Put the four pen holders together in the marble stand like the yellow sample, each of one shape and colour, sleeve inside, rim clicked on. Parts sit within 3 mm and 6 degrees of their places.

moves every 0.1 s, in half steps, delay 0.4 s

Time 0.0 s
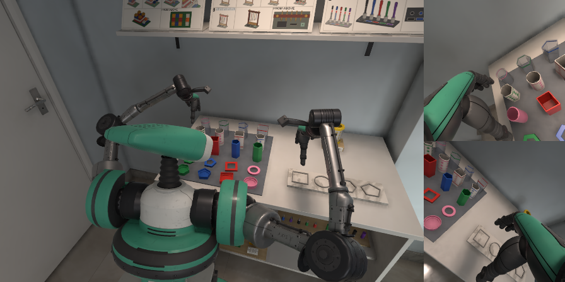C536 R570631409500600500518500598096t515488623i521606624m504606625r487607622l472604602e557623313 L472639496500600500483500402096t515512623i521394624m504394625r487393622l472396602e392625450

hold
B497498503
B489492509
L501498497 B478484518
R502498492 B468476526
B462471532
B459468535
B459468535
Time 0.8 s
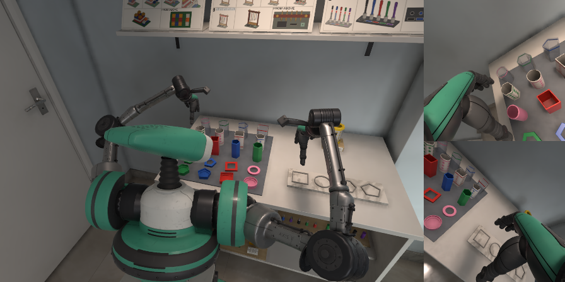C536 R570631409500600499517501599096t515488623i521606624m504606625r487607622l472604602e558623313 L471640494500600500484500401096t515512623i521394624m504394625r487393622l472396602e392625448

B462471532
B468476527
B477483520
B488491511
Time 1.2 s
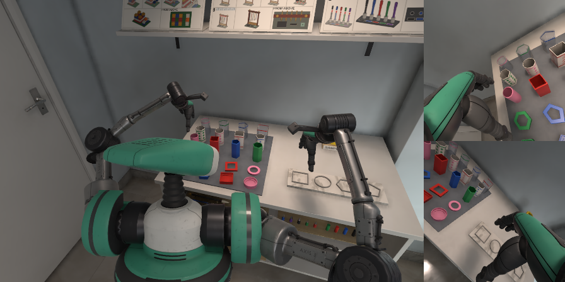C536 R573631401500600500507500600096t515488623i521606624m504606625r487607622l472604602e569623305 L467639476500600500493500400096t515512623i521394624m504394625r487393622l472396602e392625426

hold
hold
hold
hold
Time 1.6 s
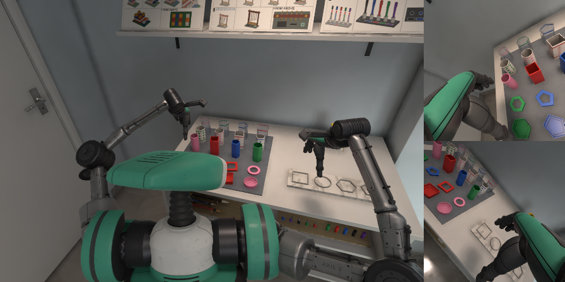C536 R576631396500600500500500600096t515488623i521606624m504606625r487607622l472604602e580623300 L465639463500600501501501400096t515512623i521394624m504394625r487393622l472396602e393625405

hold
hold
hold
hold
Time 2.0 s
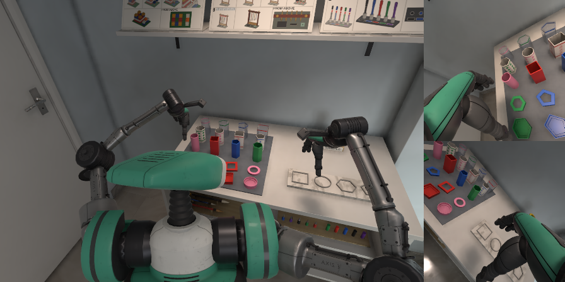C536 R575631397500600500500500600096t515488623i521606624m504606625r487607622l472604602e580623300 L464639464500600500501500400096t515512623i521394624m504394625r487393622l472396602e393625404

hold
hold
R499492498e512506504 L501490497e506508504
R500474494502500499500e532508512 L501470496502500499500e514512510
